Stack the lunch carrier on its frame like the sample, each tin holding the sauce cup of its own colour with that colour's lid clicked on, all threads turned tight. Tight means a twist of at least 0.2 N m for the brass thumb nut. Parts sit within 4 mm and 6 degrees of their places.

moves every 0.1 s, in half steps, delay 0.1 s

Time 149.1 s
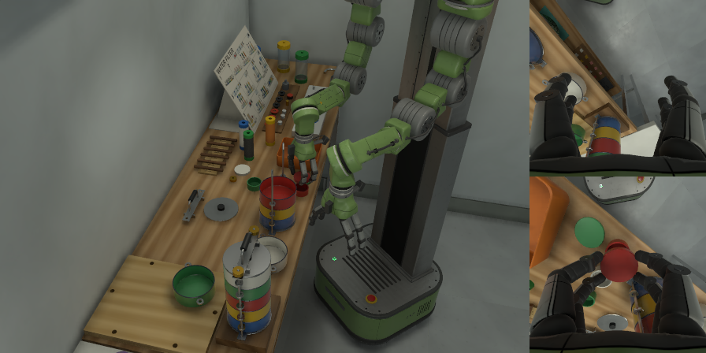C540 R526790597500600501539501408043t519473646i518532647m482532647r482473646e570734661 L543762501500600500564500423126t519574646i518426647m482426646r482574647e597707555

hold
R502520504498500501500
R500540506
R500542504
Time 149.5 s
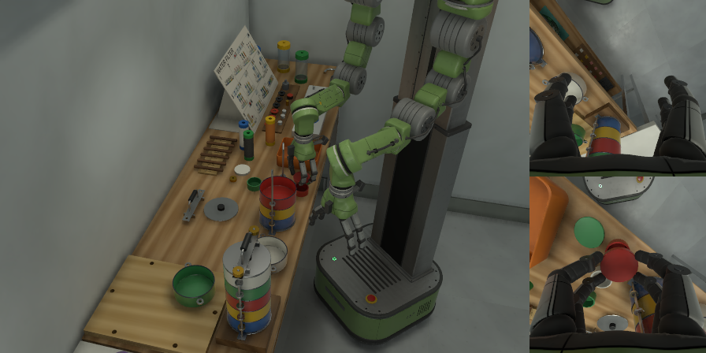C540 R526793598500600500539500408043t519473646i518532647m482532647r482473646e571735661 L543762501500600500564500423126t519574646i518426647m482426646r482574647e597707555

R499536503
R501528502
R502520504
R503512501
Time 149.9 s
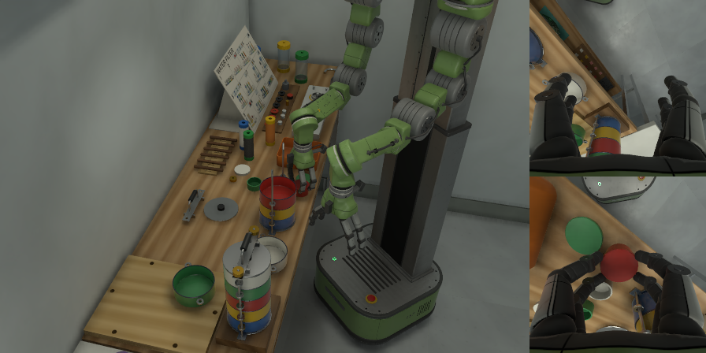C540 R526800598500600500539500408043t519473646i518532646m482532647r482473646e571736661 L542762501500600500564500423126t519574646i518426647m482426646r482574647e597707555

hold
R502502504
hold
Rt500508499i500489498m500489498r500510498
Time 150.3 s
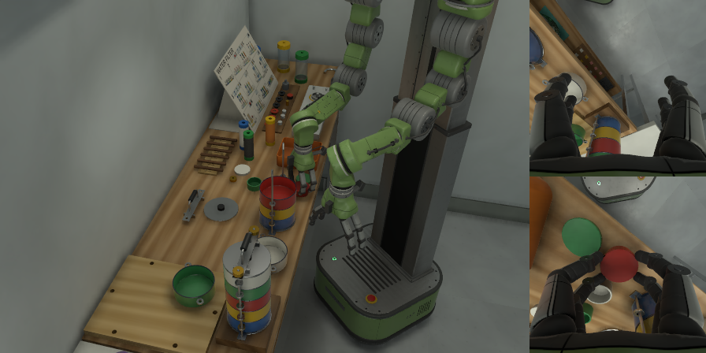C540 R526801598500600500539500408043t519473646i518532647m482532647r482473646e571736661 L543762501500600500564500423126t519574646i518426647m482426646r482574647e597707555

R501502502t500513496i500481495m500481495r500518495
Rt500516495i500476493m500476493r500523493
R501506502t499516495
R501508502t499516495
R501510502
R501514502
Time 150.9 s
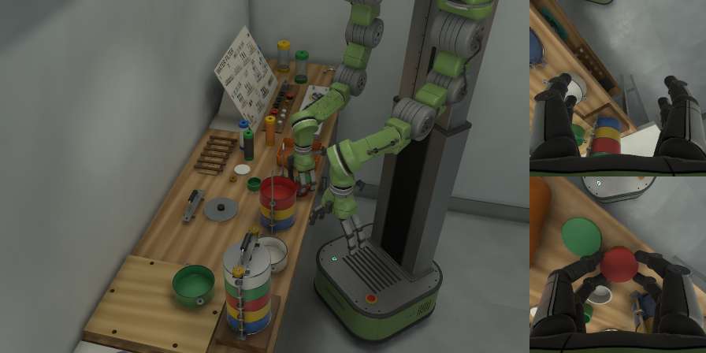C540 R526802598499600500539500408041t519474646i518531646m482530646r482474646e571736661 L543762501500600500564500423126t519574646i518426647m482426646r482574647e597707555

R502518504
R502520504
hold
hold
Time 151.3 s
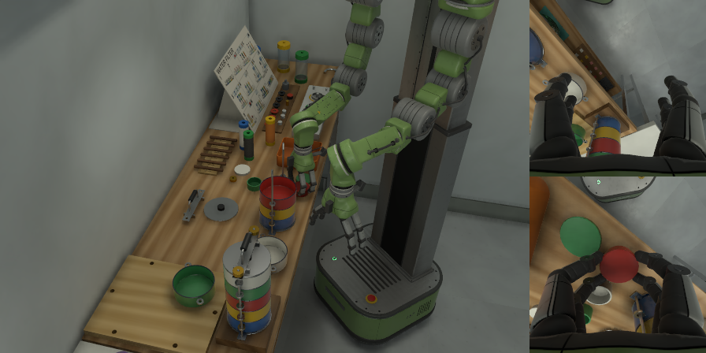C540 R526802598499600499539500408042t519473646i518531646m482529646r482474646e570736661 L543762501500600500564500423126t519574646i518426647m482426646r482574647e597707555

hold
R502500506t499514496i500480495m500482495r500518494
R502480506t499512497i500483497m500485497r500516496
R502462504t499510497i500485497m500486497r500514496
R503448501i500486497m500488498r500512497
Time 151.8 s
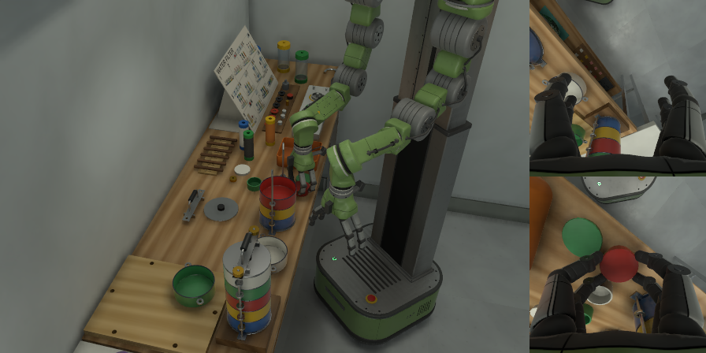C540 R526800598500600500539500408043t519473646i518532646m482530646r482474646e571736662 L542762501500600500564500423126t519574646i518426647m482426646r482574647e597707555

R503452503t500509498i500487497r500511497
R503462501t500508498m500489498
R501480502i500488497r500510497
R500494500i500489498r500510498
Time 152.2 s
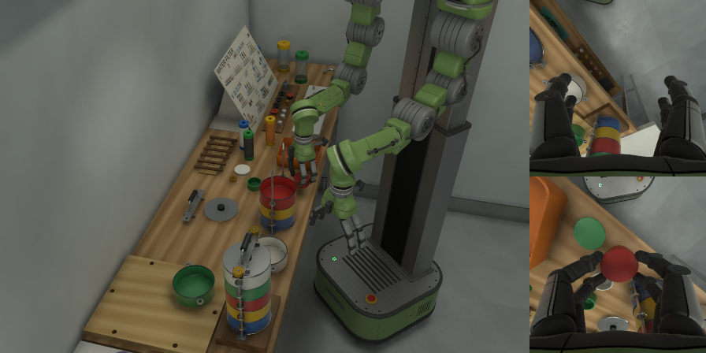C540 R526791598499600499539500408043t519473646i518532646m482531646r482474646e571734661 L543762501500600500564500423126t519574646i518426647m482426646r482574647e597707555

Rt499507498m500490498
hold
Rr500510498
R503494501
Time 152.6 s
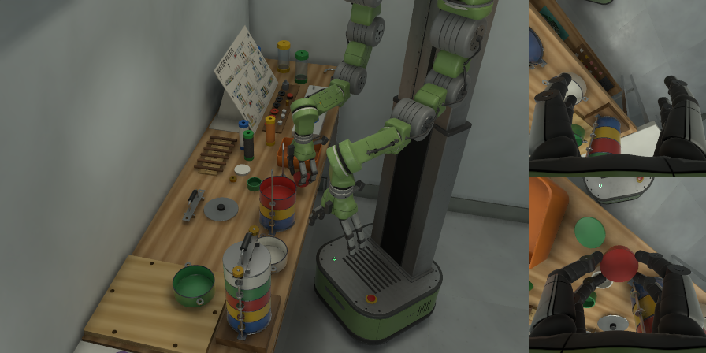C540 R526791598500600500539500408043t519473646i518532646m482531646r482474646e570734661 L542762501500600500564500423126t519574646i518426647m482426646r482574647e597707555

R506474489
R511448474
R514420462
R519402451
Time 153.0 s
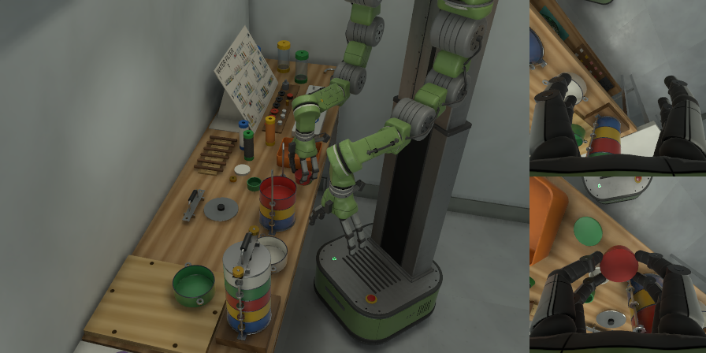C540 R528783594499600500539500408043t519473646i518532646m482531646r482474646e569732657 L543762501500600500564500423126t519574646i518426647m482426646r482574647e597707555

R518394445
R516396444
R510398442499496498500
R501400439500490500500
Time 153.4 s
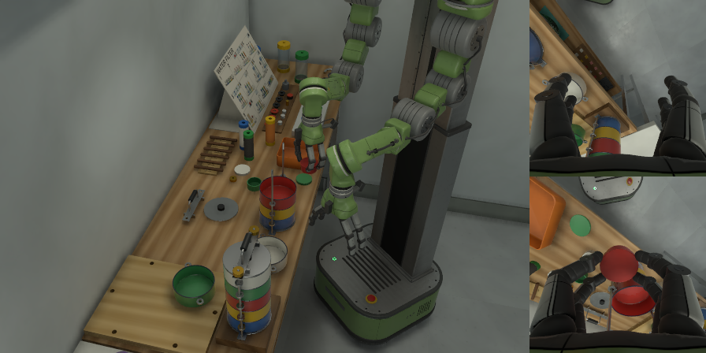C540 R531760581499600500539500408043t519473646i518532646m482531646r482474646e564721645 L543762501500600500564500423126t519574646i518426647m482426646r482574647e597707555

R473404444500486500500
R444410454499484498500
R425414466499482498500
R418420474500480500500
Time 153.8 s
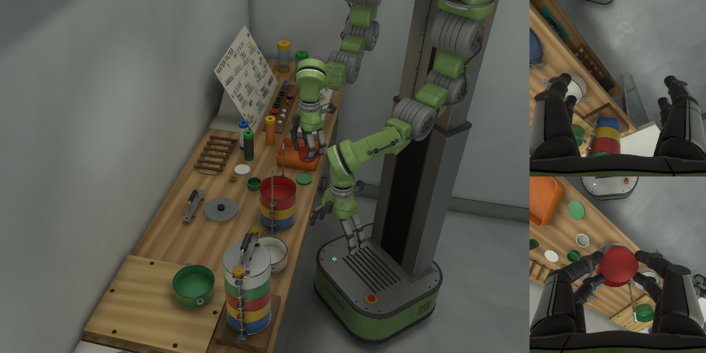C540 R523740569500600500549500413043t519473646i518532646m482531646r482474646e555703632 L543762501500600500564500423126t519574646i518426647m482426646r482574647e597707555

R417436478501482502500
R425462481498484501500
R452516489498490501500
R482566499
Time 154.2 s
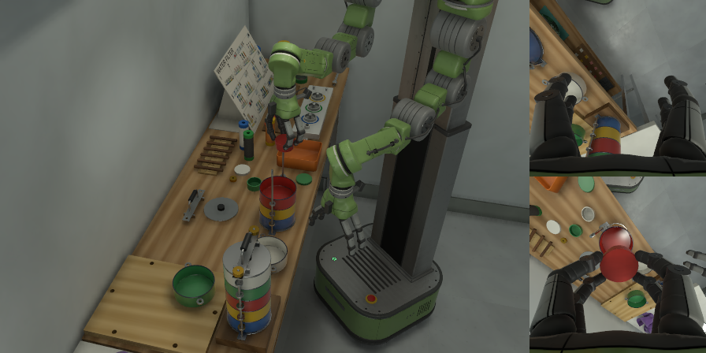C540 R506729564501600500560499420043t519473646i518532646m482531646r482474646e546695624 L542762501500600500564500423126t519574646i518426647m482426646r482574647e597707555

R500592504
R502596506
R502596506
R502592504
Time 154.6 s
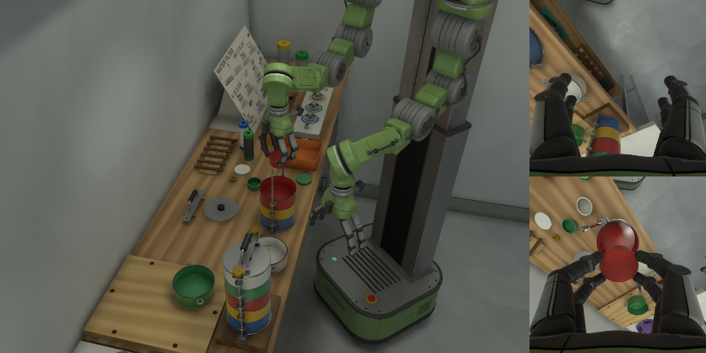C540 R505748564500600500560500420043t519473646i518532646m482531646r482474646e547710626 L543762501500600500564500423126t519574646i518426647m482426646r482574647e597707555

R502576504
R502556504
R502530504
hold
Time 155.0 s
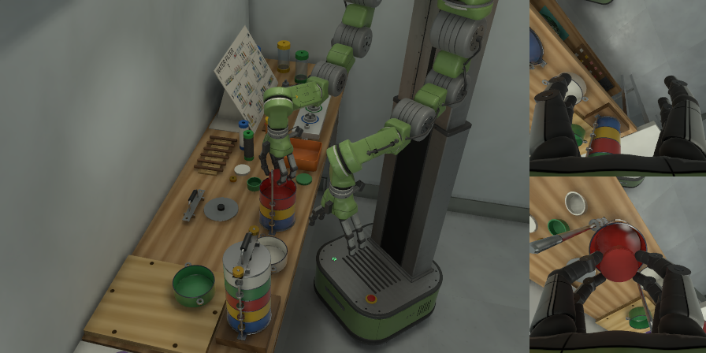C540 R505764564500600500560500420043t519473646i518532646m482531646r482474646e548716627 L542762501500600500564500423126t519574646i518426647m482426646r482574647e597707555

R502498504
hold
hold
R499518503t500506499i499491499m499491498r499509498
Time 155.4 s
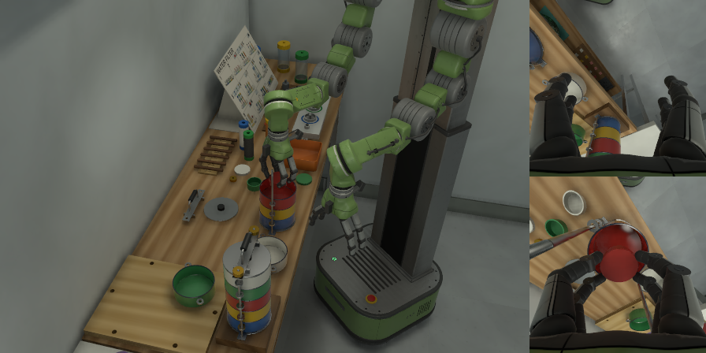C540 R505764564500600500560500420043t519473646i518532646m482531646r482474646e548716627 L543762501500600500564500423126t519574646i518426647m482426646r482574647e597707555

R499538503t500505499i499492499m499492498r499507498
R500544504m499493498
R502540504t500504499i499493498r499506498
R502534504i499494499m499494499
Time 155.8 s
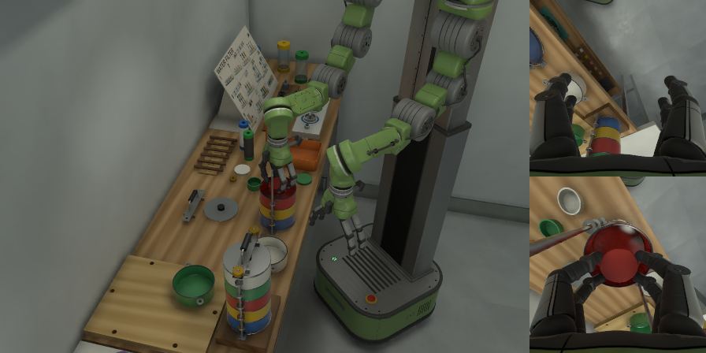C540 R505772564500600500560500420044t519472647i518532647m482531646r482473646e548719628 L543762501500600500564500423126t519574646i518426647m482426646r482574647e597707555

R502522504m499495499r499505499
R502510504i499495499
hold
hold
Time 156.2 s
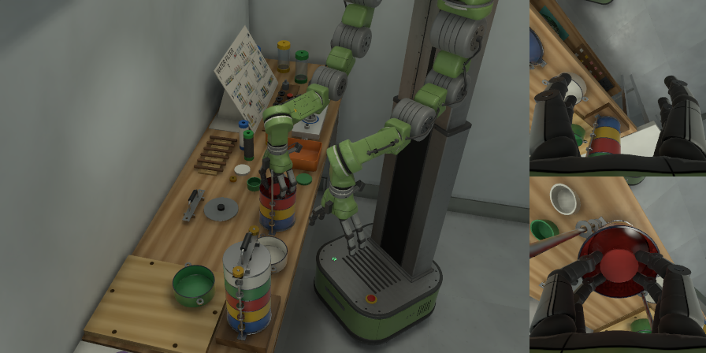C540 R505776564500600500560500420044t519472647i518532646m482531646r482473646e548720628 L543762501500600500564500423126t519574646i518426647m482426646r482574647e597707555

hold
Rt500502500i500497500m500498500r500503500
R501496502t500499500i500500501m500499500r500501500
Ri500501500m500501500r500499500
R502494504t500498500i500501500m500502500r500498500
Rt500498500i500502500m500502500r500498500
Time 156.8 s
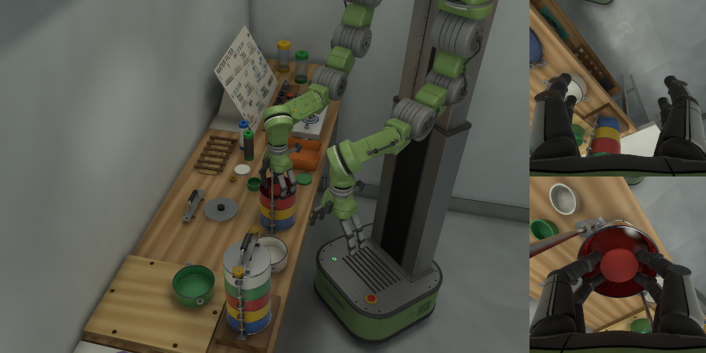C540 R505776564500600500560500420047t519470647i518534647m482533646r482471647e548720628 L543762501500600500564500423126t519574646i518426647m482426646r482574647e597707555

Rt500497500i500503500m500503500r500497500
Rt500497500r500496500
Rt500497500i500501500m500501500r500496500
Rt499498500i500499500r500497500
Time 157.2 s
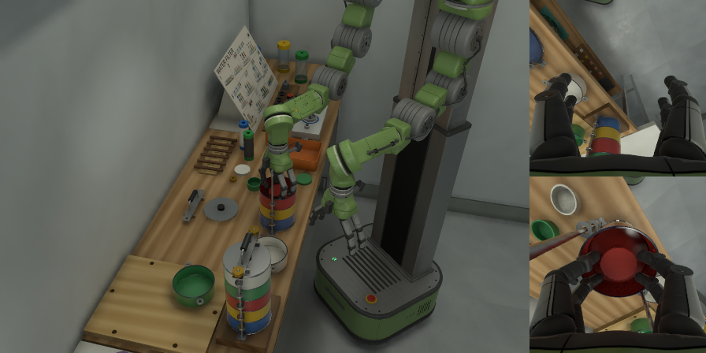C540 R505776564500600500560500420054t519466647i518536647m482535646r482467647e548720628 L543762501500600500564500423126t519574646i518426647m482426646r482574647e597707555

hold
R499492503 L503500503500502500500
R499468503r500498500 L513508510500510500500
R501442502r500499500 L527520519500522500500
R503420503 L545534529500536500500
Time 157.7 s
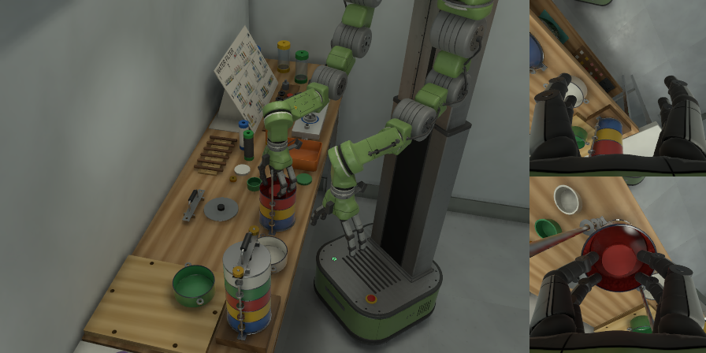C540 R504769564500600500560500420053t518466647i518535647m482535646r482466647e548718628 L545765502500600501558500418126t519574646i518426647m482426646r482574647e599709557

R503408503 L559546538498548501500
R502402504 L568554543498556501500
R500404504 L573558546500560500500
R499404503 L567554542500556500500
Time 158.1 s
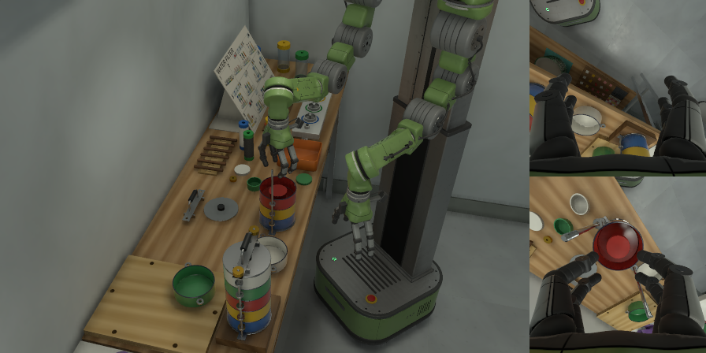C540 R505749564500600499560500420053t518466647i518535647m482535646r482466647e547710626 L559776511499600500521500402126t519574646i518426647m482426646r482574647e611714568

R495410509 L557548537499548498500
R476438540 L541534526499536498500
R455474575 L527522517500522500500
R448504599 L513508510500510500500
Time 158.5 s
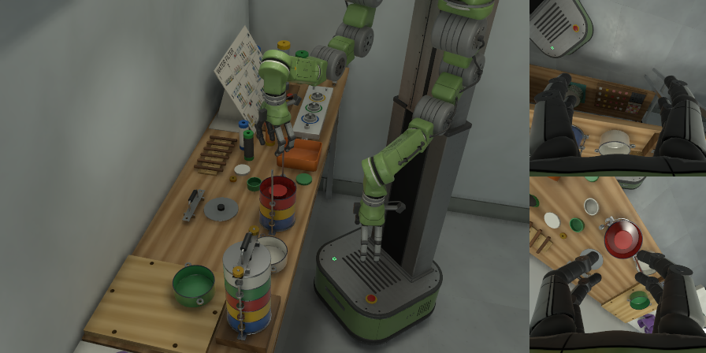C540 R500736572500600499560500420053t518466647i518535647m482535646r482466647e545701629 L569784516499600500493500400126t519574646i518426647m482426646r482574647e618717575

R450522609
R455530610
R461530609
R463530610
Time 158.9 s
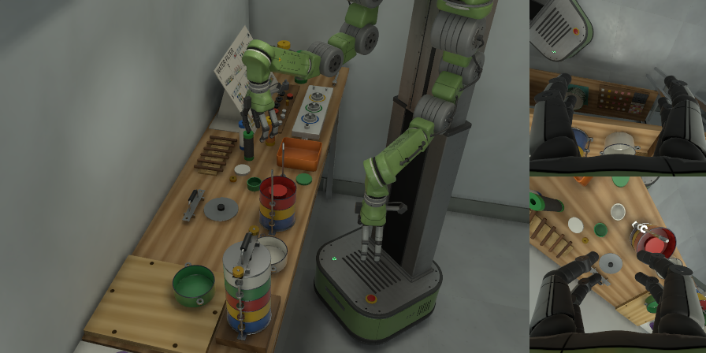C540 R489741596500600499560499420053t518466647i518535647m482535646r482466647e545706643 L569784517500600500491500400126t519574646i518426647m482426646r482574647e619717576

R467528604
R474522584
R481516560
R491508530
